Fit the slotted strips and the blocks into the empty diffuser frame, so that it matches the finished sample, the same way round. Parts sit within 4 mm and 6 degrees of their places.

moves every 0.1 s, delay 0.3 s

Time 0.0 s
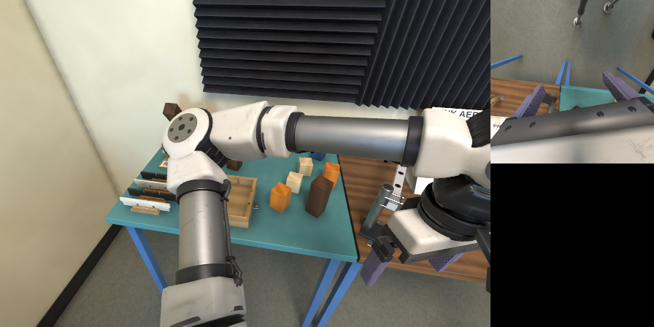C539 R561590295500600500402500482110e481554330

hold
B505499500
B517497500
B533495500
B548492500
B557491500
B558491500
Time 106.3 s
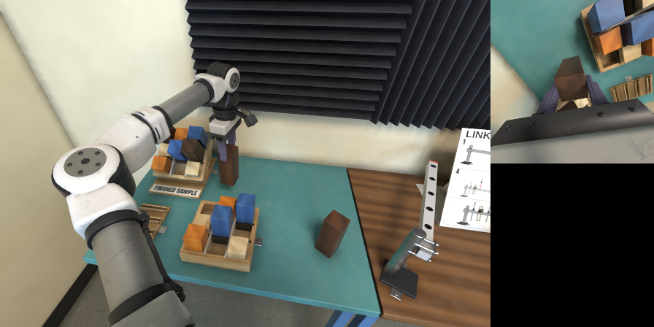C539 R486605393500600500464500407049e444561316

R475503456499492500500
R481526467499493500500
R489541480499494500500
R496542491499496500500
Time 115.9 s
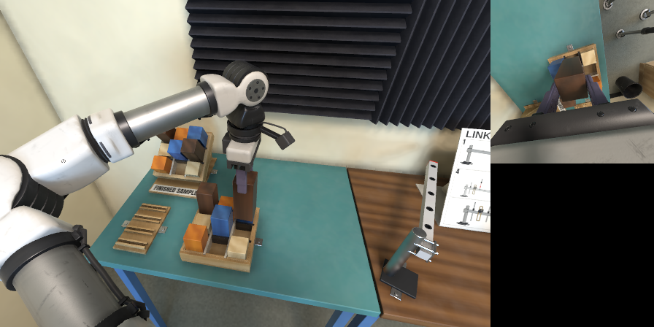C539 R498600350499600500479500402049e427554296

R500514500
R500505499
hold
hold
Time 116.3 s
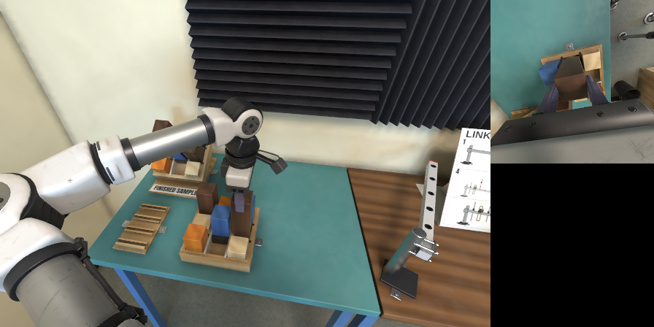C539 R498612350499600500483500401049e426559297

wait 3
R500503500e499506501
R501506499
R501510499
R501511500
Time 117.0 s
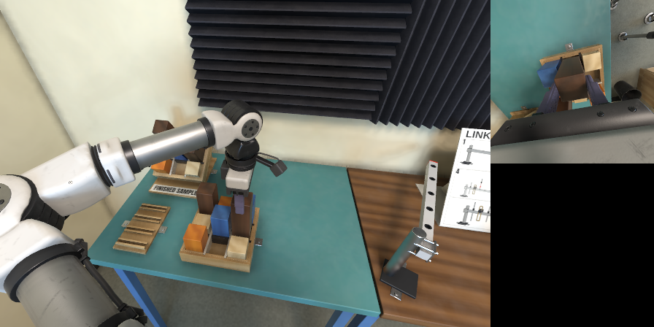C539 R498613350499600500483500402049e426560297

R500515500
R500517500
R500516500
R500513499
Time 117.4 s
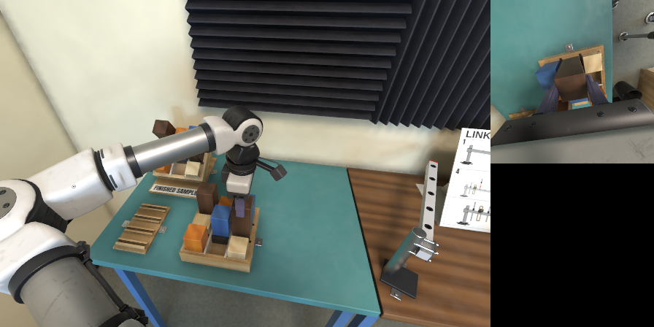C539 R498616350499600500483500402049e425563297

R500507500
hold
R500501500
hold
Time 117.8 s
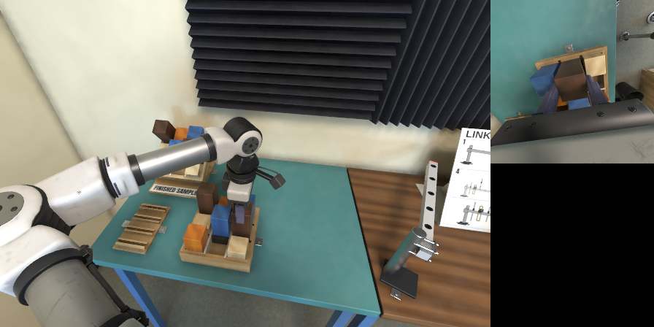C539 R498623350499600500483500402049e425566297

hold
R500501500500500500515
hold
hold
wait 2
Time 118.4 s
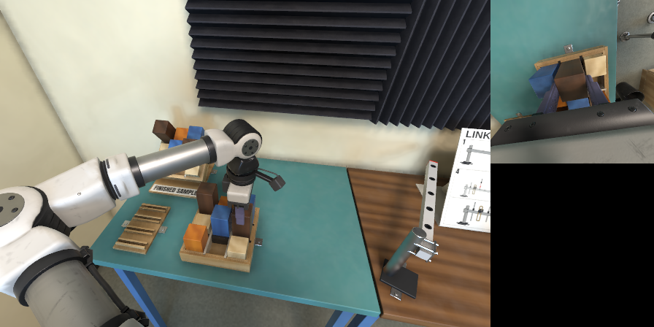C539 R498623350499600500483500402049e425566297

hold
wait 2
R500491500
R500480500500500500517
R499467497
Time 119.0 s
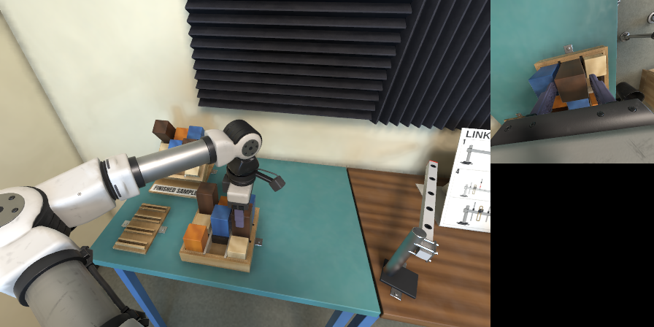C539 R498623350499600500483500402064e425566297

R498460492
R496460482
R495467473
R495477472
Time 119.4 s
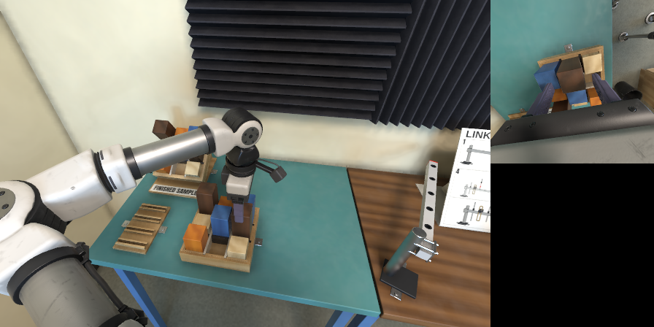C539 R498612349499600500483500402081e425561296

R496485478
R498493488
hold
hold
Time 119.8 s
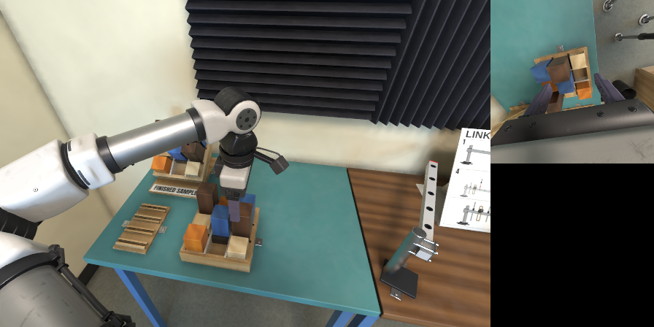C539 R496602340499600501483500402081e423556290

hold
hold
hold
hold
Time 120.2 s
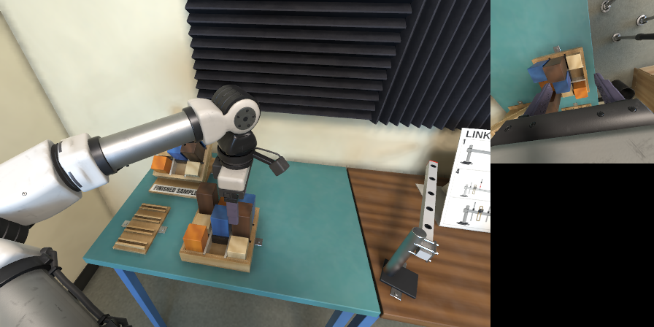C539 R496601338499600500483500402081e422555288

hold
hold
hold
hold
